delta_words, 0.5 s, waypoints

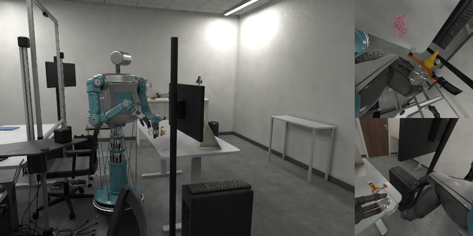R -239 391 1915, 36 89 28, 62 -1 -78, 70, tips 15 4 124, 24 89 126, 6 89 125. L -173 458 1978, -2 -12 -99, -2 -99 12, 29, tips 15 -24 124, 24 -68 125, 6 -69 125. Base. Camera 626, 0 17 99, 100 -1 0

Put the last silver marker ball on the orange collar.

R right 24 down 44 away 33 tipaway 7 cw 5 tipright 1 close 1t500501500i500500500m500500500 L right 14 down 53 away 17 tipnear 3 ccw 7 tipleft 32 close 15t500492498i500502500m500507498 B500500500
